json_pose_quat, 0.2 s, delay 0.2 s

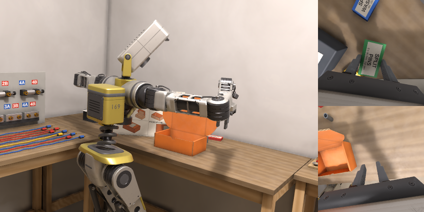R 389 -329 182, 18 13 -98, 26 -96 -8, 30. L 398 564 75, 13 9 -99, 58 -81 0, 56. Base. Camera -927 -1347 538, 65 74 -17, 75 -65 7
{"right": {"position": [0.389, -0.329, 0.182], "rotation": [0.055, -0.986, -0.128, -0.096], "gripper": 0.030}, "left": {"position": [0.398, 0.564, 0.075], "rotation": [0.025, -0.950, -0.304, -0.074], "gripper": 0.056}, "base": [0.000, 0.000, 0.000]}

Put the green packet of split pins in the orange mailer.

{"right": {"position": [0.389, -0.329, 0.229]}, "left": {"position": [0.397, 0.564, 0.122], "gripper": 0.052}}
